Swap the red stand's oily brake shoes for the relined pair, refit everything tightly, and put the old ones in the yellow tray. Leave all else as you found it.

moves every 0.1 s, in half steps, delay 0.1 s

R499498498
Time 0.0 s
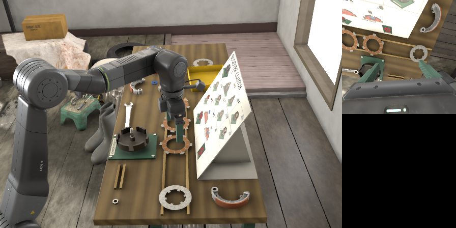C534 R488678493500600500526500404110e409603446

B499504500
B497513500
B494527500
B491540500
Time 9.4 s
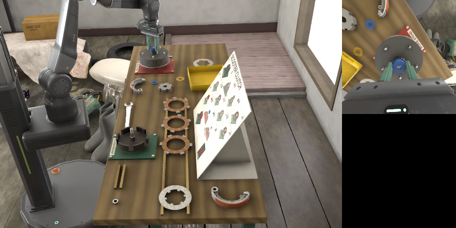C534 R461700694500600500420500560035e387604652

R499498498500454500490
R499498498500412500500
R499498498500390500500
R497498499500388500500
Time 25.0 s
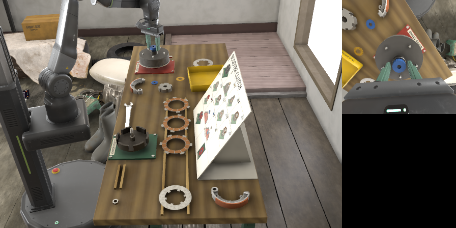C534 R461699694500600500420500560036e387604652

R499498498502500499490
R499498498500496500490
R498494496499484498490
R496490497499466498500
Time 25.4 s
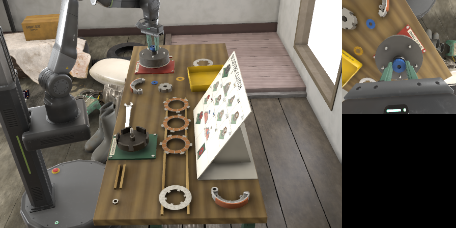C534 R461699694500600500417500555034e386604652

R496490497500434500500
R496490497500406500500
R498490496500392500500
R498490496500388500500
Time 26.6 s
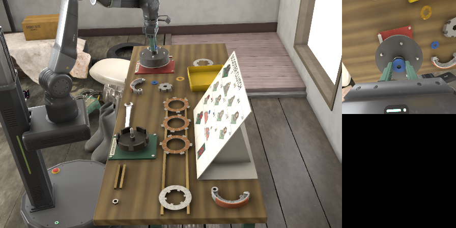C534 R461699694500600500508500400034e386604652

R496490497500388500500
R496490497500390500500
R496490497500390500500
R496490497500388500500
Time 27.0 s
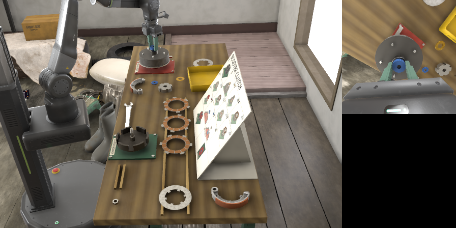C534 R461699694500600500578500437034e386604652

R496490497500388500500
R498490496500390500500
R498492496500390500500
R496492497500390500500
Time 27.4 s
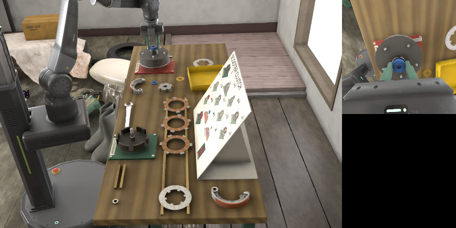C534 R461699694500600500599500513034e386604652

R496492497500388500500
R496492497500388500500
R496492497500390500500
R496492497500390500500
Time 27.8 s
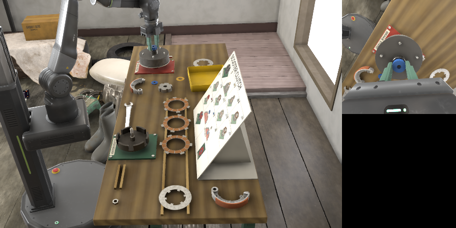C534 R461698694500600500558500581034e386604652

R496492497500390500500
R496492497500388500500
R496492497500388500500
R496492497500396500500
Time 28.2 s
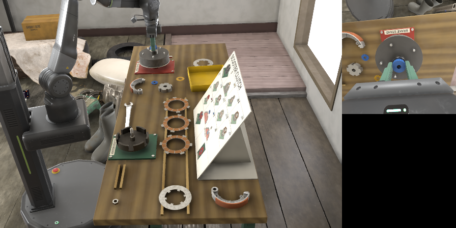C534 R461698694500600500481500598034e386604652

R496492497500434500500
hold
hold
hold
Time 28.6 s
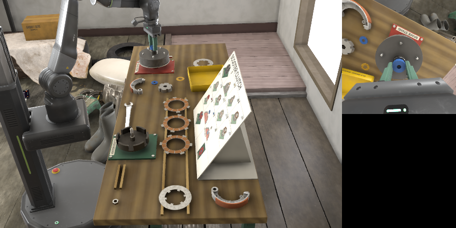C534 R461698694500600500454500589034e386604652

R496492497500500500514
hold
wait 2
R499496498
hold
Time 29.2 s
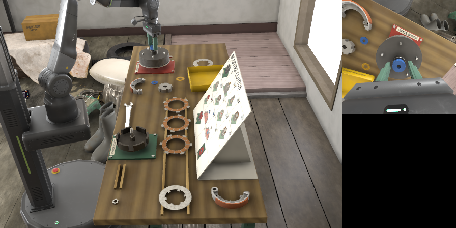C534 R461697694500600500454500589048e386604652

R499502498500508500500
R499504498500522500500
R499504498500548500500
R499502498500580500500
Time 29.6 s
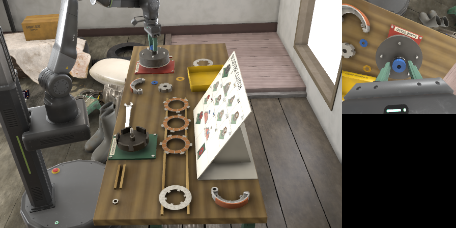C534 R461698694500600500464500593048e386604652

R497498499500600500500
R497498499500604500500
R499498498499604498500
R499498498499606498500
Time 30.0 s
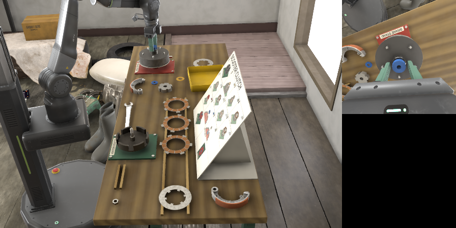C534 R461699694500600500534500594048e386604652

R497498499502606499500
R498498496502606499500
R498498496500604500500
R499498498500604500500
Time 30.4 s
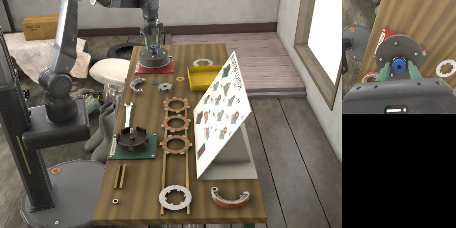C534 R461698694501600500591499542048e386604652

R500498500500606500500
R499498498500606500500
R497498499500606500500
R496498497502606499500
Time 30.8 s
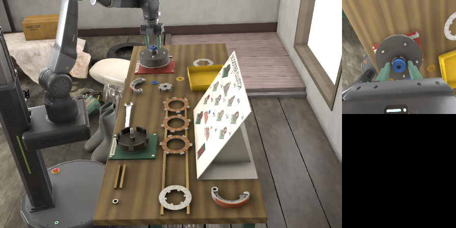C534 R461698694500600500591500458048e386604652

R499498498502604499500
R499498498500604500500
R499500498500606500500
R497498499500606500500
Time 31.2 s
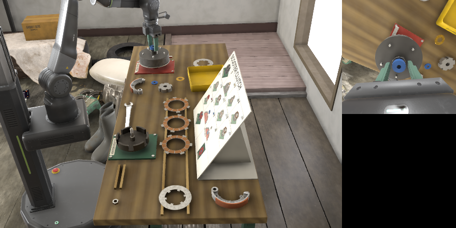C534 R461699694500600500535499406048e386604652

R499498498502606499500
R499498498502604499500
R498498496500604500500
R497498499500606500500
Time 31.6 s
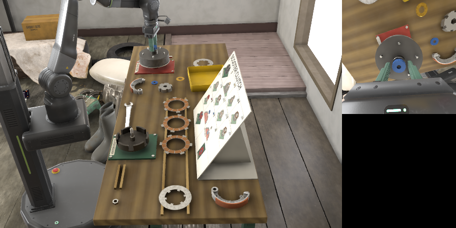C534 R461698694500600500459500409048e386604652

R497498499502606499500
R499498498502606499500
R498498496500606500500
R499500498500604500500
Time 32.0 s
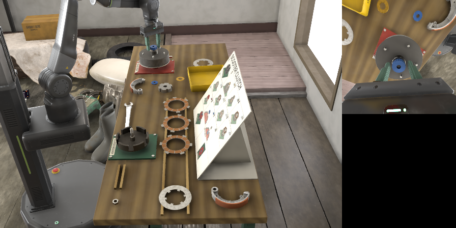C534 R461698694500600500411500455048e386604652

R497498499500582500500
R497498499502540499500
R499498498502510499500
hold
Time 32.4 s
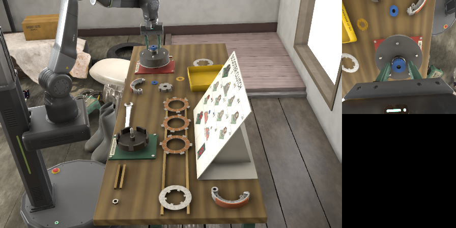C534 R461698694500600500400500501048e386604652

hold
R497498499500500500460
R497498499500500500460
R499498498500500500460
hold
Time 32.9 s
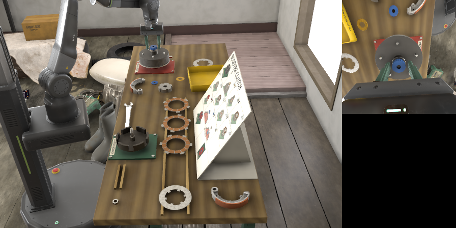C534 R461698694500600500400500501035e386604652

R498498496500500500490
R498498496500500500490
R499496498500492500490
R499494498500476500500
R499492498500450500500
